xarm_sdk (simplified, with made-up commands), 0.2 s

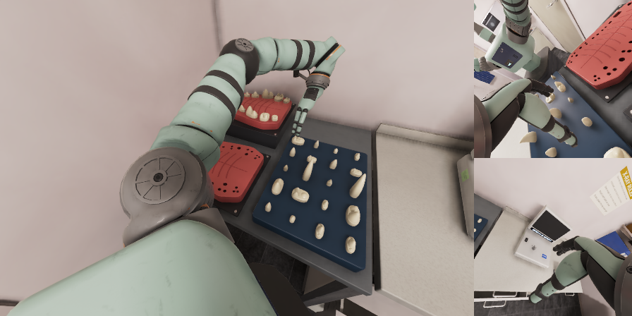R 429 -173 489, 0 0 -100, 100 0 0, 81, tips 13 -10 103, 18 89 104, 3 90 105. L 475 365 144, 0 0 -100, 87 49 0, 81, tips 13 10 103, 20 -89 104, 6 -89 105. Base. Head 58 44. Camera 69 71 468, 33 62 -71, 85 -52 -6
right.set_servo_cartesian([429.4, -172.7, 489.3, -180.0, 0.1, 90.0])
right.set_gripper_position(850)
right.move_thumb(12.6, -10.3, 103.3)
right.move_index(17.8, 89.0, 104.3)
right.move_middle(3.4, 89.6, 105.3)
left.set_servo_cartesian([475.0, 365.5, 143.9, 180.0, 0.0, 119.4])
left.set_gripper_position(850)
left.move_thumb(12.7, 10.4, 103.3)
left.move_index(19.8, -89.0, 104.3)
left.move_middle(5.5, -89.5, 105.2)
base.move(0.0, 0.0, 0.0)
head.move(58.5, 43.6)

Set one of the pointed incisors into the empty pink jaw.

right.set_servo_cartesian([429.3, -172.8, 489.3, -180.0, 0.0, 90.0])
left.set_servo_cartesian([475.9, 365.2, 116.4, 180.0, 0.0, 119.3])
left.set_gripper_position(745)
left.move_thumb(12.7, 0.4, 104.3)
left.move_index(19.8, -76.0, 105.3)
left.move_middle(5.5, -78.5, 105.3)
